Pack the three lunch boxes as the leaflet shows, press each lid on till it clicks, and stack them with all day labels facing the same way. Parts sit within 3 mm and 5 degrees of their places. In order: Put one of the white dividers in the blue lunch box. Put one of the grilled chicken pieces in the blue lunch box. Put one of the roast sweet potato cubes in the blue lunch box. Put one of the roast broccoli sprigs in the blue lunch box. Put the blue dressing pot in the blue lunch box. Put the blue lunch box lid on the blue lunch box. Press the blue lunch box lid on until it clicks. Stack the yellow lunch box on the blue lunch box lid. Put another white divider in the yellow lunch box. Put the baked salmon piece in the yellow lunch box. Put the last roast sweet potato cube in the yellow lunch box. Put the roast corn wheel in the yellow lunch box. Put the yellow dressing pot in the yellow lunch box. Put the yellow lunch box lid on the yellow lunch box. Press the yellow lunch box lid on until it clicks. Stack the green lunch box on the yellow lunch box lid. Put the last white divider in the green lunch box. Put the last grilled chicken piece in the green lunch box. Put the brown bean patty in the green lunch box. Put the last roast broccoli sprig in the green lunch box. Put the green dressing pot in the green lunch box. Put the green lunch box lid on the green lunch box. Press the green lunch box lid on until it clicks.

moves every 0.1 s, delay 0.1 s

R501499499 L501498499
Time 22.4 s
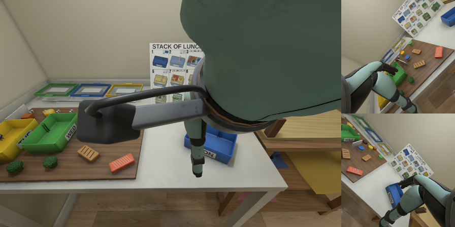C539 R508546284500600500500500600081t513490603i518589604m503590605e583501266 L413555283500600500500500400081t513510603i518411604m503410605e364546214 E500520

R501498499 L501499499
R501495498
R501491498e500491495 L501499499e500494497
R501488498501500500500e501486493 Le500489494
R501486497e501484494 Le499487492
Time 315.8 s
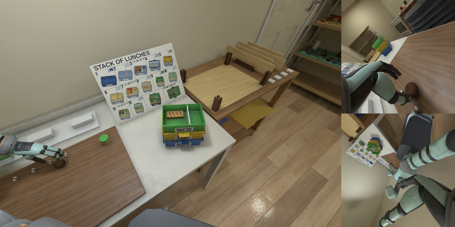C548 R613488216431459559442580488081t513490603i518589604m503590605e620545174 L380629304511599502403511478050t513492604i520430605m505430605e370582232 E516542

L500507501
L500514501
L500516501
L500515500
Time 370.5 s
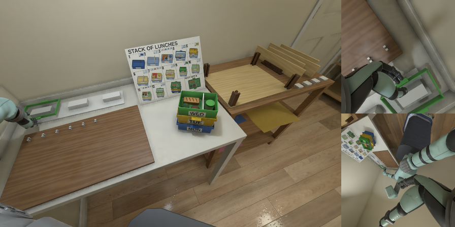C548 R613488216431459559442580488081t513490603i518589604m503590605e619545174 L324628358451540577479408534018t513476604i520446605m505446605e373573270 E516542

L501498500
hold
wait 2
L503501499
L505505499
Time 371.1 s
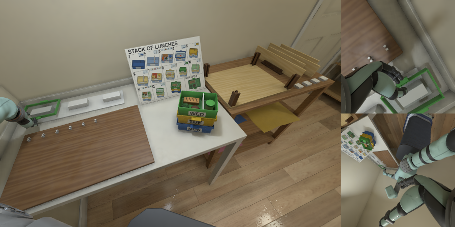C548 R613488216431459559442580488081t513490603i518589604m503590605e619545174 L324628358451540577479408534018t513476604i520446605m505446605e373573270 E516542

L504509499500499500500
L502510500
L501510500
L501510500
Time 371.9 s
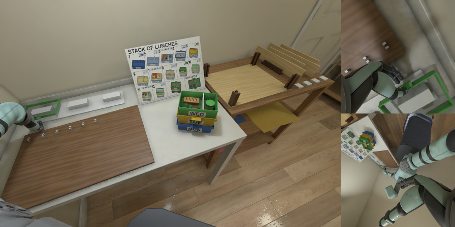C548 R613488216431459559442580488081t513490603i518589604m503590605e620545174 L325635359451540577478408534018t513476604i520446605m505446605e376578273 E516542

hold
L499498500500500500500
L499498499
Lt500498500i500503500m500502500
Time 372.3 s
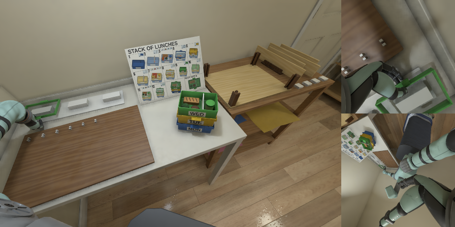C548 R613488216431459559442580488081t513490603i518589604m503590605e619545174 L323635361451541577478409534018t513476604i520446605m505446605e377579276 E516542

Lt500496500i500505500m500504500
hold
Lt500497500i500505500m500504500
Lt500497500i500505500m500504500
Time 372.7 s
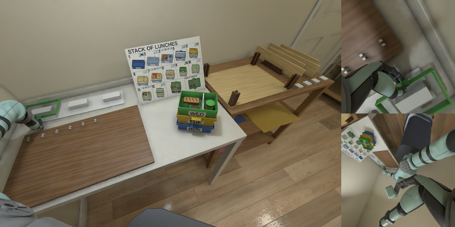C548 R613488216431459559442580488081t513490603i518589604m503590605e619545174 L323635361451541577478409534012t513473604i520449605m505449605e378579276 E516542

Lt500497500i500505500m500504500
Lt500497500i500506500m500504500
Lt500501500i500501499m500505500
Li500500499m500505500
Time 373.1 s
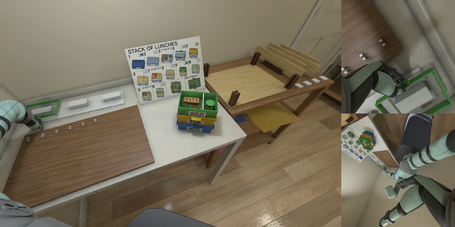C548 R613488216431459559442580488081t513490603i518589604m503590605e619545174 L323635361451540577478409534005t513471604i520454606m505453605e377579276 E516542

Lt500495499i499504499m500501499
Lt501485495i498508498m499503497
Lt502477491i497512496m499507495
Lt502478491i497512495m499509495
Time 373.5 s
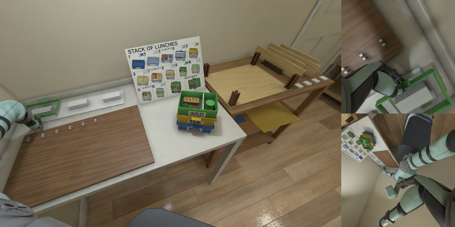C548 R613488216431459559442580488081t513490603i518589604m503590605e619545174 L323635361451540577478409534003t513470604i520456606m505455605e377579276 E516542

Li497513494
Lm499509495
hold
Li493511495
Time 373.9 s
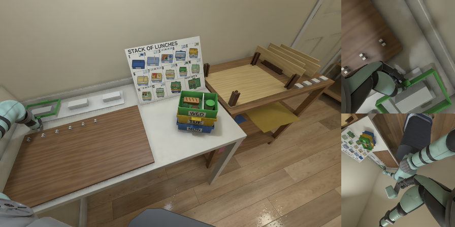C548 R613488216431459559442580488081t513490603i518589604m503590605e619545174 L323635361451540577478408534000t514469604i524457605m505456604e377579276 E516542

hold
hold
hold
hold
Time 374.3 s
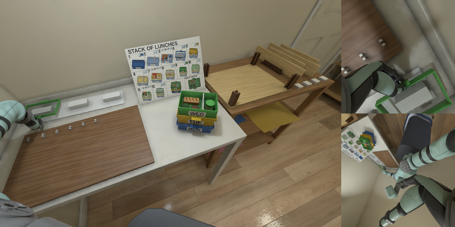C548 R613488216431459559442580488081t513490603i518589604m503590605e619545174 L323635361451540577478408534000t513469604i521457606m504456605e377579276 E516542

hold
L500491498502500502500t503479491i496513494
L500484498506500504500
L500480498510500506500
L500478498512500507500
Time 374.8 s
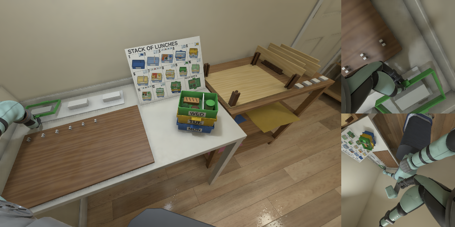C548 R613488216431459559442580487081t513490603i518589604m503590605e619545174 L323632361449536578481407530000t512469604i518457605m504456604e375577272 E516542

L501478498513500509500
L501480499514501509500m500507497
L501482500514501508500
L501485499512500507500
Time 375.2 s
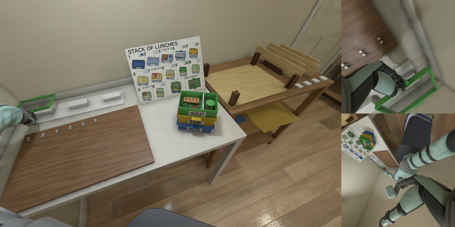C548 R613488216431459559442580488081t513490603i518589604m503590605e620545174 L323623361446513583493401512000t512469604i518457605m504456604e370573263 E516542

L500489499509500506500
L500491499507500505500
L500494499
L500497499502500501500
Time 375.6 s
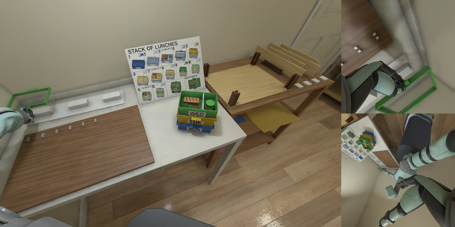C548 R613488216431459559442580488081t513490603i518589604m503590605e620545174 L324617361446497584502400497000t512469604i518457605m504457604e370575258 E516542

hold
hold
hold
B496493500
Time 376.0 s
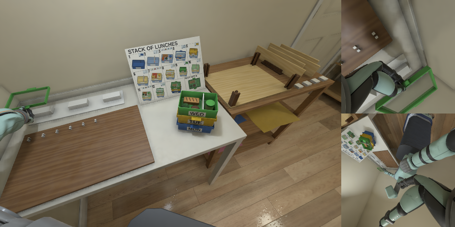C548 R613488216431459559442580488081t513490603i518589604m503590605e620545174 L324617361446495584503400496000t512469604i518457605m504457604e370576258 E516542

B488481500
Lt503479490m501506497 B481469500
B475460499
B471454499
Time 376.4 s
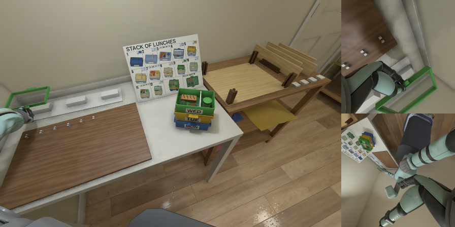C549 R613487215430459559442581487081t513490603i518589604m503590605e622545171 L325618360446496584502400496000t512469604i518457605m504457604e372575255 E516542

B470452499
B472455500
B476462500
B482472499
